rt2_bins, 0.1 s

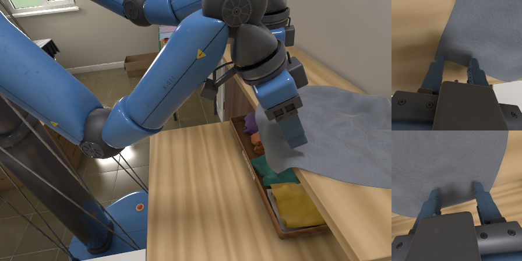R 603 -334 419, 46 -6 -88, -13 -99 0, 56. L 655 -132 409, 12 -3 -99, -36 -93 -1, 40. Base. Camera 419 -599 668, 6 76 -65, 99 -14 -8

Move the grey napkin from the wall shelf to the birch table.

0 130 130 126 127 129 124 91 129 126 126 131 132 117 146 128 128 128
